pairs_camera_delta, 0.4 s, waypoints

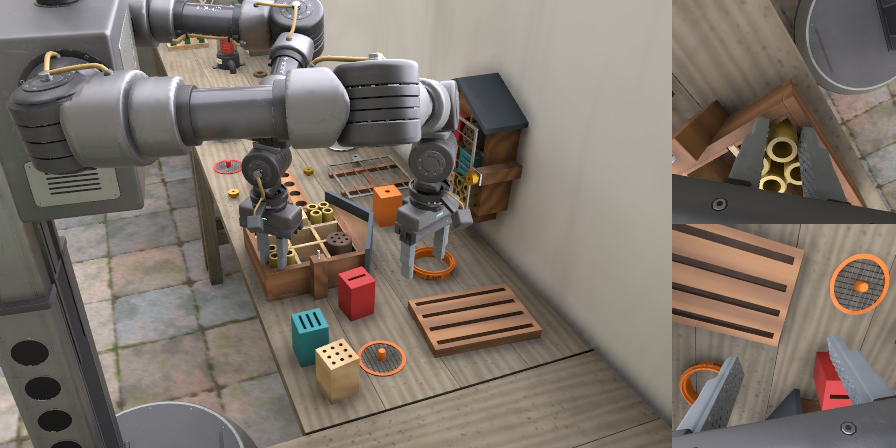R 153 65 1081, 0 84 54, -73 37 -57, 74. L -121 68 1191, 0 84 54, -90 -23 36, 27. Base. Camera 1585, 0 -84 -54

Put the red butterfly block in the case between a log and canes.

R: position x=+0 y=+0 z=+1 rotation rx=+0.0 ry=-0.4 rz=-0.3 | L: position x=+0 y=-10 z=-6 rotation rx=+0.0 ry=+0.4 rz=+0.2 grip=+13 | base forward=+1 left=+0 turn_left=+0.0
